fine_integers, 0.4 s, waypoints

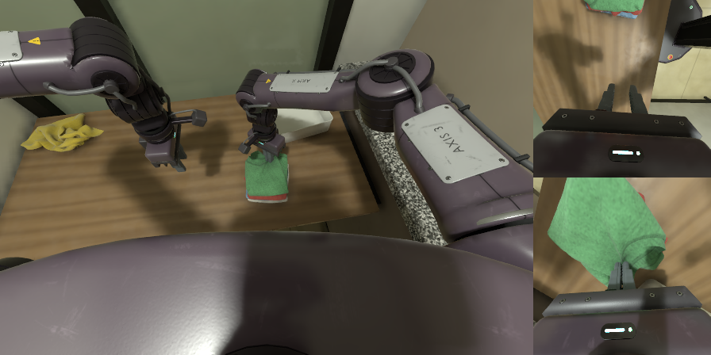R 501 -8 84, -8 -11 -99, 57 81 -14, 2. L 389 218 252, 0 0 -100, -100 -10 0, 26. Base. Head 0 64. Camera 118 2 723, 43 0 -90, 0 -100 0
50111,-804,8384,-9337,-29487,2002,181,38946,21839,25196,-23257,21114,-15,2634,0,0,0,15,11179

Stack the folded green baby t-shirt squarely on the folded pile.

50140,-961,9745,-9295,-29507,1942,0,38904,21765,25193,-23257,21113,-15,2634,19,3,0,21,11176
